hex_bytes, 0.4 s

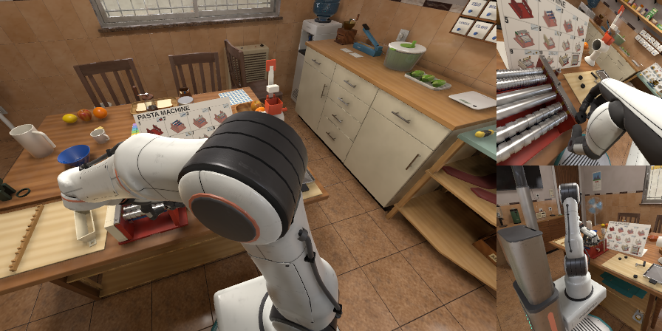R -268 597 381, 1 100 -1, 64 0 77, 18, tips 24 39 155, 24 95 156, 9 62 105, -14 57 94, -30 56 82. Base. Head -18 46. Camera 725, 0 72 70, 100 0 0

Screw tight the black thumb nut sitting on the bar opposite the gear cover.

7F48077F87F88045A1DD88008008008008008008008008008008008007FB7F2810800800800800800
